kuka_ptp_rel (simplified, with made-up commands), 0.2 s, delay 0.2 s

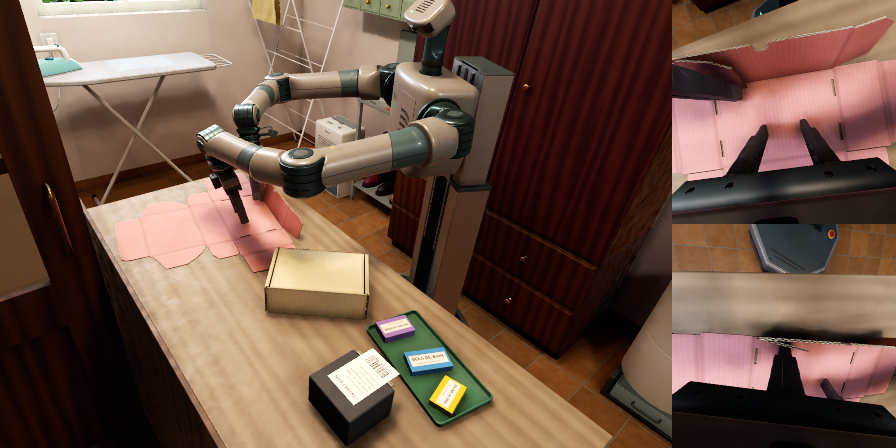R joints 80 27 -85 100 89 -79 57, 581 -32 23, -6 25 -97, -24 93 26, 0. L joints 85 18 -91 76 99 -90 71, 635 62 17, -24 -6 -97, -24 97 0, 60. Torso joints 659. Base. Camera 636 1254 767, -21 -81 -55, -98 21 6

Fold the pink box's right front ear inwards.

R: PTP_REL {A1 0.96, A2 -0.71, A3 -0.50, A4 -3.85, A5 0.02, A6 -1.65, A7 -2.86}
R: GRIP(0.1)
L: PTP_REL {A1 0.13, A2 -0.01, A3 0.06, A4 -0.06, A5 0.10, A6 -0.14, A7 -0.03}
L: GRIP(60.0)
